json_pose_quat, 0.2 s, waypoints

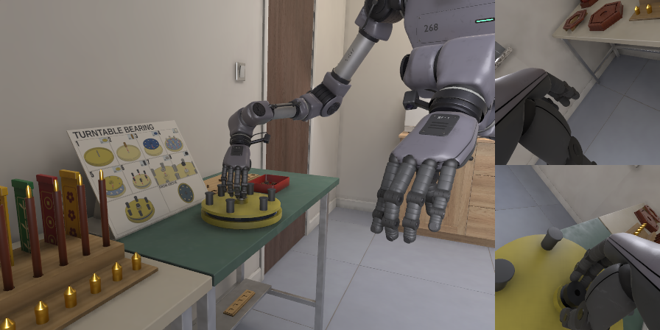R 419 -414 74, 0 -2 -100, 69 73 -1, 36, tips 15 22 124, 23 72 125, 5 72 126, -13 72 122, -33 73 109. L 603 193 204, 0 0 -100, -100 0 0, 96, tips 15 12 123, 26 -105 124, 5 -106 125, -16 -106 122, -40 -102 103. Base. Camera 1047 419 360, -60 -77 -19, -79 61 1
{"right": {"position": [0.419, -0.414, 0.074], "rotation": [0.004, 0.369, 0.929, -0.009], "gripper": 0.036, "thumb": [0.015, 0.022, 0.124], "index": [0.023, 0.072, 0.125], "middle": [0.005, 0.072, 0.126], "ring": [-0.013, 0.072, 0.122], "little": [-0.033, 0.073, 0.109]}, "left": {"position": [0.603, 0.193, 0.204], "rotation": [0.000, 0.707, -0.707, 0.000], "gripper": 0.096, "thumb": [0.015, 0.012, 0.123], "index": [0.026, -0.105, 0.124], "middle": [0.005, -0.106, 0.125], "ring": [-0.016, -0.106, 0.122], "little": [-0.040, -0.102, 0.103]}, "base": [0.000, 0.000, 0.000]}

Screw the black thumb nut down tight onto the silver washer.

{"right": {"position": [0.419, -0.415, 0.075], "rotation": [-0.001, 0.129, 0.992, -0.001], "gripper": 0.029, "thumb": [0.015, 0.026, 0.125], "index": [0.023, 0.069, 0.126], "middle": [0.005, 0.067, 0.126], "ring": [-0.012, 0.066, 0.122], "little": [-0.032, 0.068, 0.109]}, "left": {"position": [0.603, 0.194, 0.204]}}
